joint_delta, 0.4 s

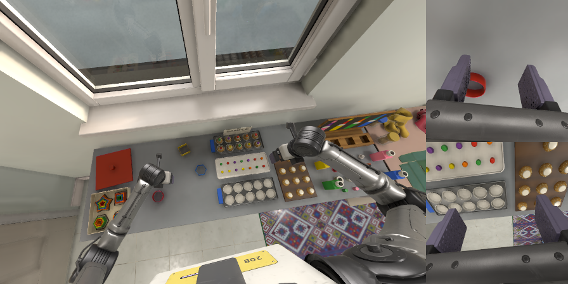R joints 2 60 -19 133 57 -98 46, 320 -340 236, 0 0 -100, 0 -100 0, 94. L joints 5 30 -35 108 27 -94 24, 357 212 62, 0 0 -100, -26 -96 0, 66. Torso joints 495. Head -12 69. Camera 215 -11 839, 35 -7 -93, -20 -98 0

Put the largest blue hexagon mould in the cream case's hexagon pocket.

R499500501500501501500500 L572390402431452478467500 E499500
